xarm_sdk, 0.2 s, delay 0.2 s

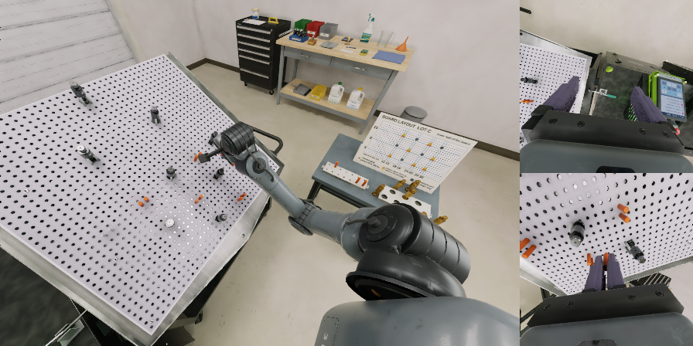R 541 -382 1152, 58 -25 -77, 77 -13 62, 10. L 383 261 1338, 0 0 -100, 0 100 0, 94. Base. Head -60 52. Camera 198 -65 1611, 31 -53 -79, -86 -51 0
right.set_servo_cartesian([541.3, -382.3, 1151.8, 141.1, 6.5, 75.0])
right.set_gripper_position(94)
left.set_servo_cartesian([383.2, 260.9, 1338.3, 180.0, 0.0, -180.0])
left.set_gripper_position(850)
base.move(0.0, 0.0, 0.0)
head.move(-59.6, 52.3)

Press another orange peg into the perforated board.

right.set_servo_cartesian([524.2, -263.8, 1134.5, 139.4, 1.3, 79.4])
right.set_gripper_position(4)
left.set_servo_cartesian([383.1, 261.2, 1338.3, 180.0, 0.0, -180.0])
base.move(-0.2, 0.0, 0.0)
head.move(-59.5, 52.3)
